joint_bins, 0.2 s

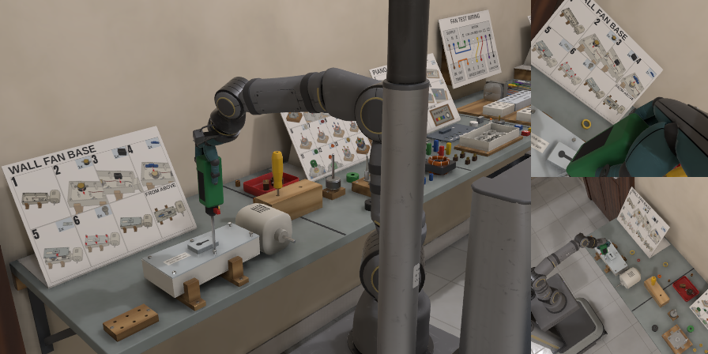R joints -34 -4 -24 103 -18 45 30, 498 45 264, 4 3 -100, 98 -20 3, 36, tips 11 14 104, 17 62 105, 3 63 105. Torso joints 459. Base. Camera -447 729 703, 69 -62 -36, -68 -73 -5

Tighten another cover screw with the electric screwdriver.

128 128 128 128 128 127 129 67 129 128 129 128 128 128 128 128 128 128 128 128 128
